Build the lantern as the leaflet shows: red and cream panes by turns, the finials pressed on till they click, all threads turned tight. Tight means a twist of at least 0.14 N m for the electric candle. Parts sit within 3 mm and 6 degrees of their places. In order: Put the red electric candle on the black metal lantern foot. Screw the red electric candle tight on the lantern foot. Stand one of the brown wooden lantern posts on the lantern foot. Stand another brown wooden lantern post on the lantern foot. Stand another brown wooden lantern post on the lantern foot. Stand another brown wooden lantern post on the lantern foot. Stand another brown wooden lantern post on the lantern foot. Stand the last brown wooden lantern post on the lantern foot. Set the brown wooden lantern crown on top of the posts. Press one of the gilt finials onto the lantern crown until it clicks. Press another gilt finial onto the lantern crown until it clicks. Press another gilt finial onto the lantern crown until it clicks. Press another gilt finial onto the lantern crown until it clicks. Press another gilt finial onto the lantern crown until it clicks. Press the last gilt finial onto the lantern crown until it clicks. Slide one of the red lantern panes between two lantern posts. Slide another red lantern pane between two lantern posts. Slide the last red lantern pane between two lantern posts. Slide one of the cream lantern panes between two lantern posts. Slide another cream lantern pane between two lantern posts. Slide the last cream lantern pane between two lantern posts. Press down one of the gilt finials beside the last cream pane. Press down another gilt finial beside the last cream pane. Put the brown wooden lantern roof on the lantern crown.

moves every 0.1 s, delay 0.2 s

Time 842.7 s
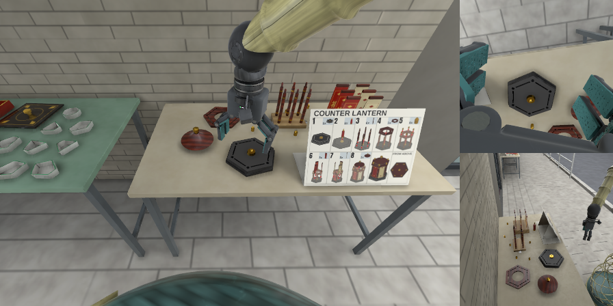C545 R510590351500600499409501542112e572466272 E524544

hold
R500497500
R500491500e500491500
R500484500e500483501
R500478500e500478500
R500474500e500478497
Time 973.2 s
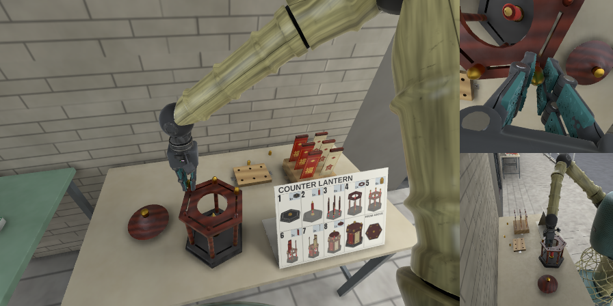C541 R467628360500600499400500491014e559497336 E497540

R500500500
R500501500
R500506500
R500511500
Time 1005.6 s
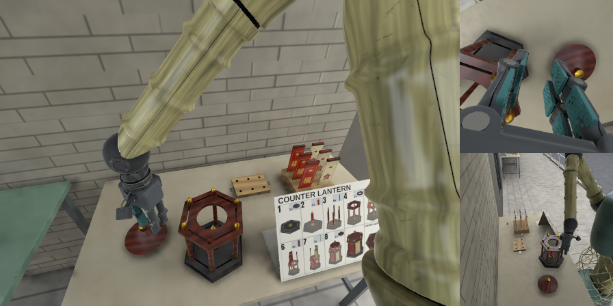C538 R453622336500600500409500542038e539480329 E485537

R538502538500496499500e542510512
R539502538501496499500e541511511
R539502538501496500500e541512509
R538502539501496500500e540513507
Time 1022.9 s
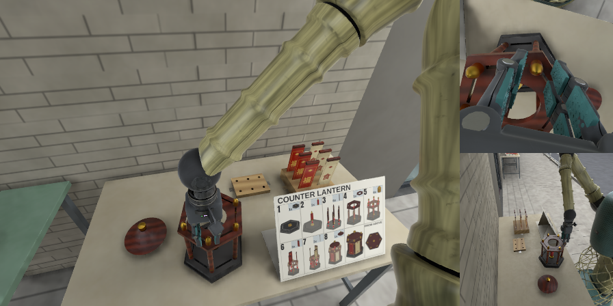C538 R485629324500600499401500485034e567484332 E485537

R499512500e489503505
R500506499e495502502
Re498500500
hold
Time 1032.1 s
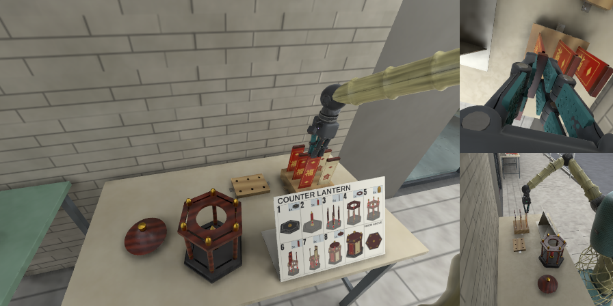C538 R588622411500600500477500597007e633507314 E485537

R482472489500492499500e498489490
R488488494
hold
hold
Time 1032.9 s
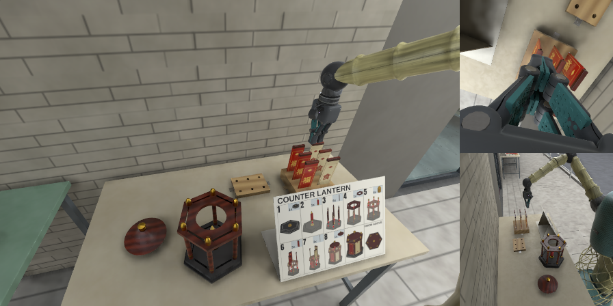C538 R582608408500600500467500594000e632502310 E485537

R512542508500507500500e501516516
R512542508500507500500e501516516
R507534504500504500500
R502524501
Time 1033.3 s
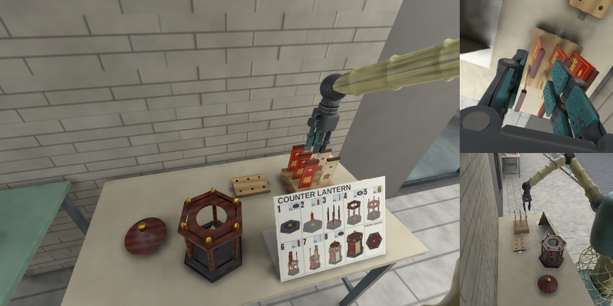C538 R586623410500600499475501597034e632508316 E485537

R500512499
R500503499
hold
hold
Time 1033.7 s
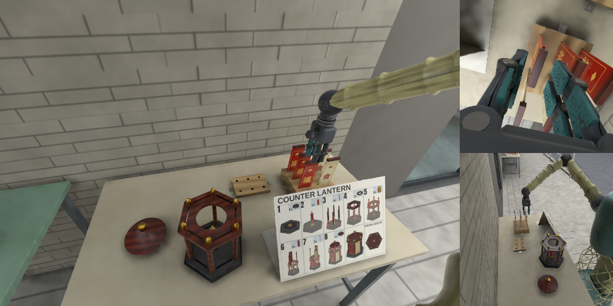C538 R588632411500600499477501597034e632510319 E485537

R499506501500501500500
R500512501
R500514500e502507505
R500511500
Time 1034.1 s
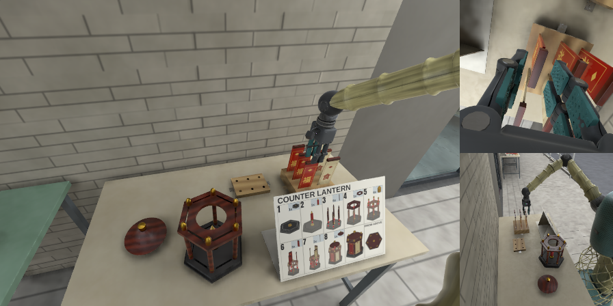C538 R588635411500600499478501597034e631511321 E485537

R499506500
R499501499
hold
R499499499501500501466
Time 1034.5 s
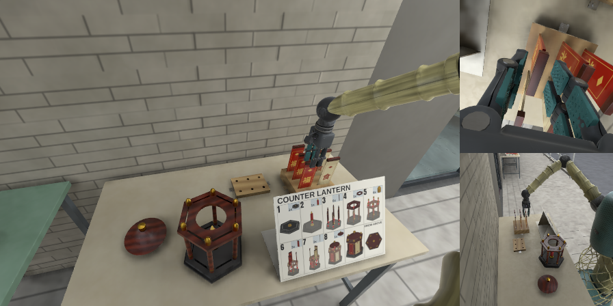C538 R588638411500600499478501597034e631513322 E485537

hold
R500500500500500500500
hold
hold
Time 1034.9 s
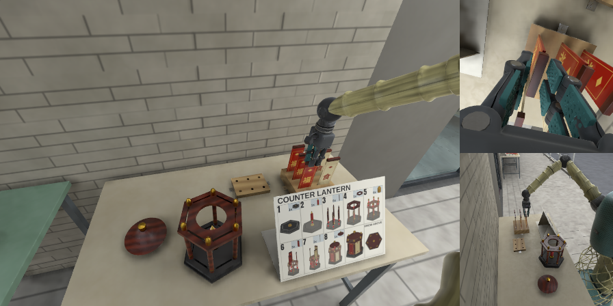C538 R588638411499600500478500597012e632513321 E485537

hold
R500489499
R500479499
R499474499e501492491
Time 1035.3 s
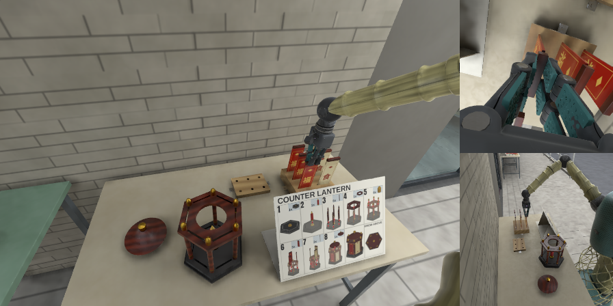C538 R588636411499600500478500597011e632512320 E485537

R499473499e501492491
R499469500e501490489
R498464499500499500500e501489487
R493460495500495500500e501488486
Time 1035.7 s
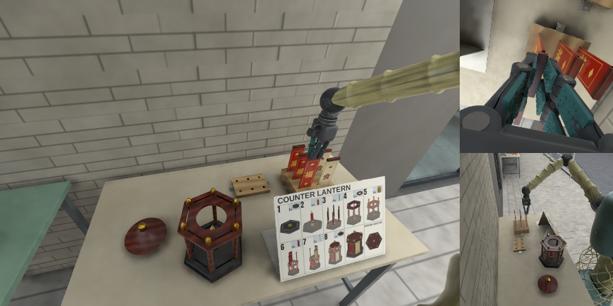C538 R588626411500600500478500597011e633508316 E485537

R485460491500491499500e499487486
R474466486500490499500e496486489
R466474481500490500500e494486490
R461478477500489500500e492485491
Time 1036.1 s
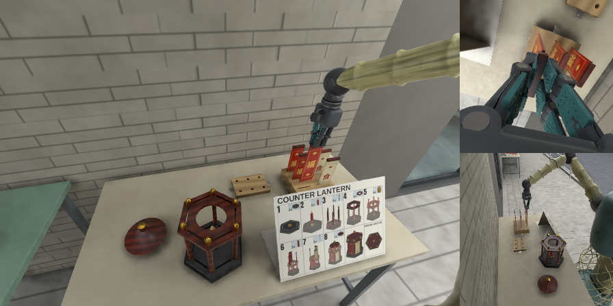C538 R584609409500600500469500595011e633502310 E485537

R457478475501488500500e491486493
R456477475501488500500e490486494
R456479475500488500500e489487495
R456479475500488500500e488487496
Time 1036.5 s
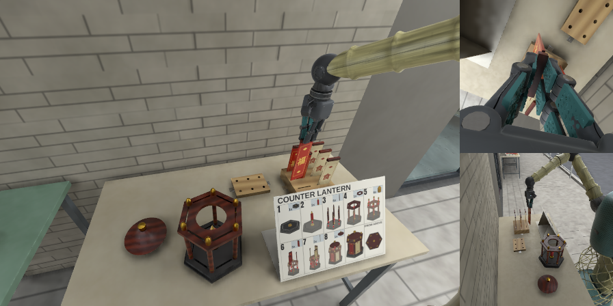C538 R566599399500600502453499588011e628495306 E485537

R456479475501488500500e488486496
R455478474501487500500e486486497
R455478475500488500500e485487498
R456479475500488500500e484488498
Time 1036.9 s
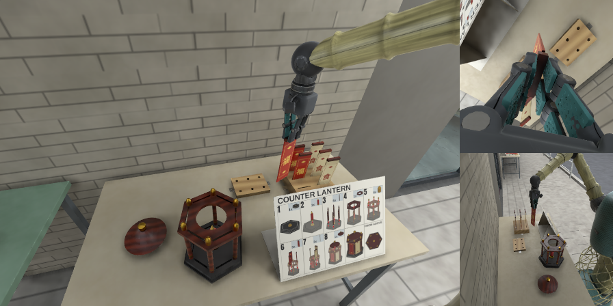C538 R544589387501600503435498576011e622489304 E485537

R456479475500488501500e483487499
R456479475500488501500e482487499
R455478475501488500500e480487500
R455479475501488500500e479488500
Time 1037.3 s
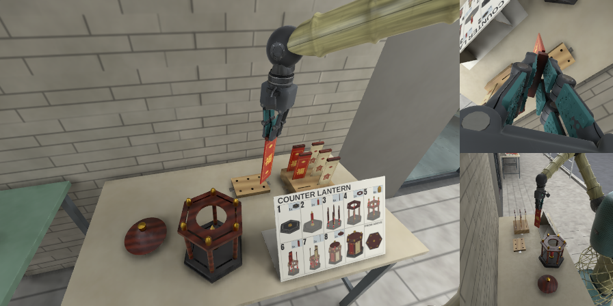C538 R528580377500600504424498565011e614482303 E485537

R455480475500488500500e480490503
R456481475500488500500e486500513
R456480475500488500500e485500513
R456480476500488500500e478493507
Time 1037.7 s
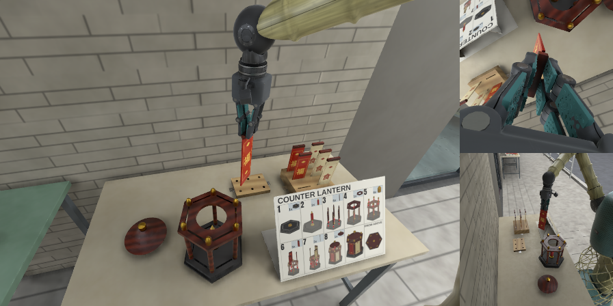C538 R508571366501600506413498550011e606478305 E485537

R456480475501488500500e473489503
R455481474501488500500e472488502
R457483476500488500500e471489502
R460492478500489500500e470492504
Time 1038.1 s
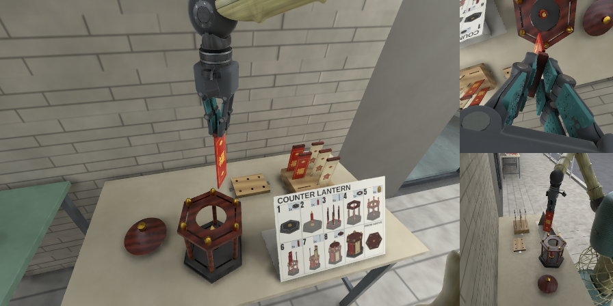C538 R489562356501600507406499533011e594474306 E485537

R462504479500490500500e470494507
R467518482500490500500e471498511
R473529486500490500500e474501514
R484538492500490500500e480506517
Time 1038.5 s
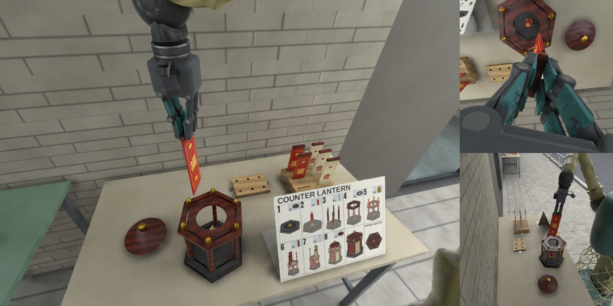C538 R470562345501600508401500515011e580470309 E485537

R493542497500491500500e487509519
R498537499e490508516
R500527500e493505510
R500513499
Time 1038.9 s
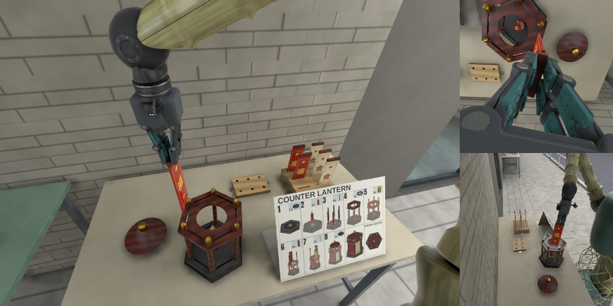C538 R465579343501600508400500503011e572473316 E485537

hold
R500500500
hold
hold
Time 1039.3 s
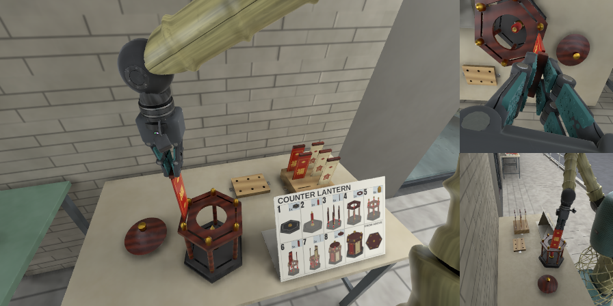C538 R465583343500600508400500503011e572474318 E485537

hold
R500502498
R501505498
R501506498
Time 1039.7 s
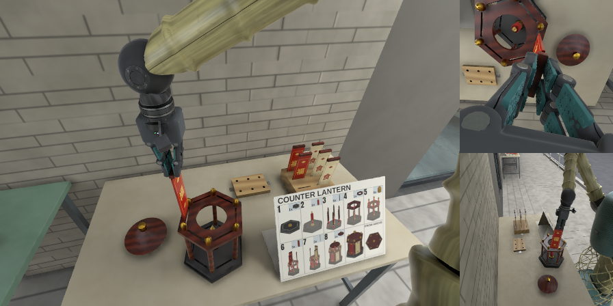C538 R465583343500600508400500503011e572474318 E485537

R500506499
R500504498
R500502496
R500502497
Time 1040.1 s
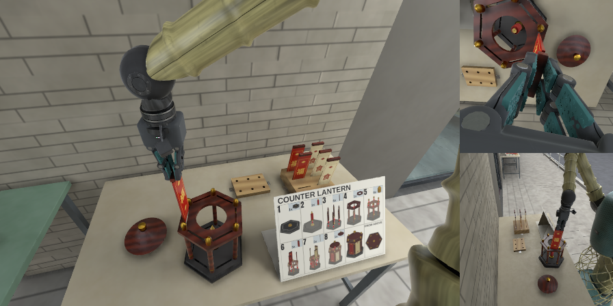C538 R466586342500600508400500503011e571474318 E485537

R499503499
R499505501
R500505501
R500503500
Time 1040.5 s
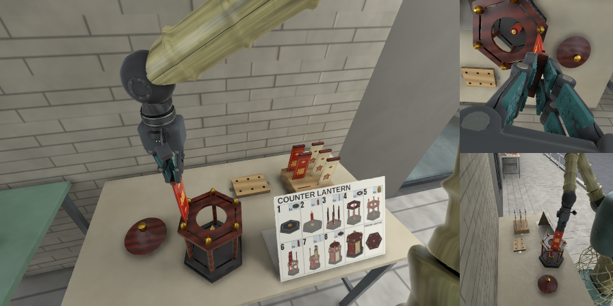C538 R466587341500600508400500503011e570473318 E485537

hold
hold
hold
R499510508496500500500e501512517
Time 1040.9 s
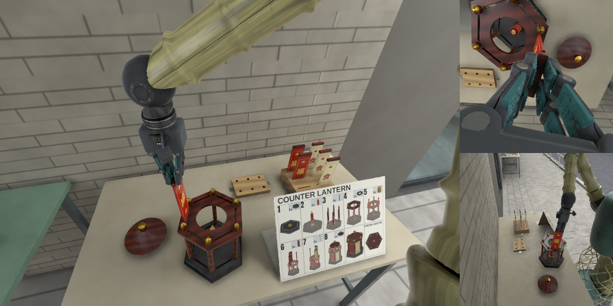C538 R466588342500600508400500503011e569474318 E485537

R500522515492500500500e500522530
R500531516493500500500e496521529
R500535510496500500500e491517522
R499541502e485514519
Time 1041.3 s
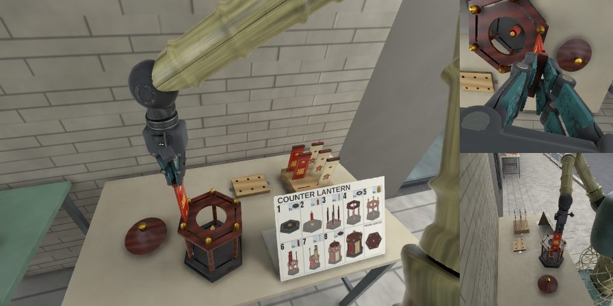C538 R466595346500600501400500503011e569481328 E485537

R499548499e479513517
R500551500e476512516
R500548500e477513516
R500537500500500501500e481511513
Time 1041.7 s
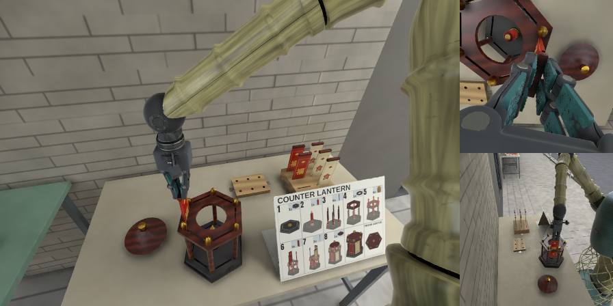C538 R466617347501600498400501503011e560487336 E485537

R500526499e486508508
R500514499
hold
hold
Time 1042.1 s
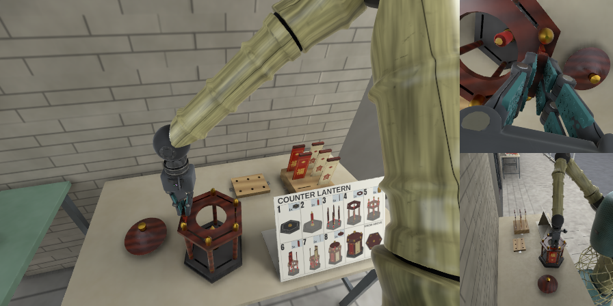C538 R466630347500600498400500503011e554491340 E485537

hold
hold
hold
R501500499
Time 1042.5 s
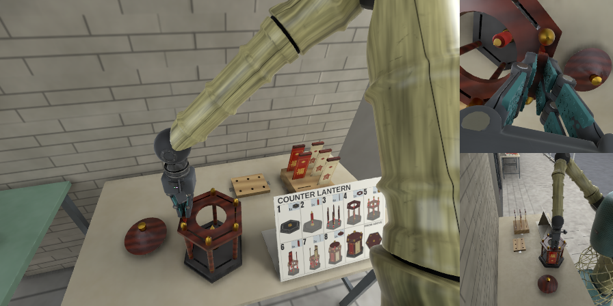C538 R466630347500600498400500503011e554491340 E485537

R501501499
R500502500
R500504500
R500505500
R500504500
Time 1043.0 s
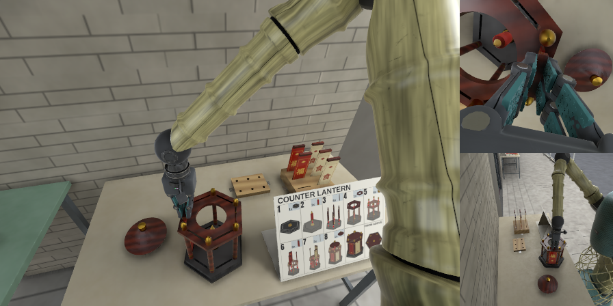C538 R466631347500600498400500503011e553491340 E485537

hold
hold
hold
R499505499
R500509499500500500514
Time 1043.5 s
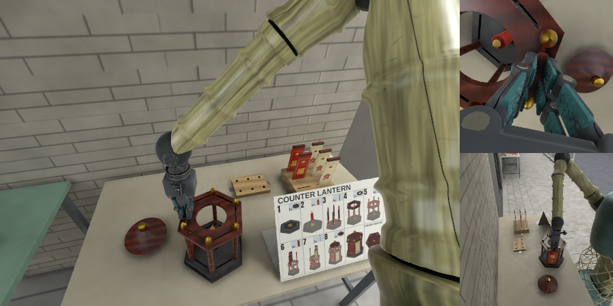C538 R466632347500600498400500503011e552491341 E485537

R500507500
hold
hold
hold
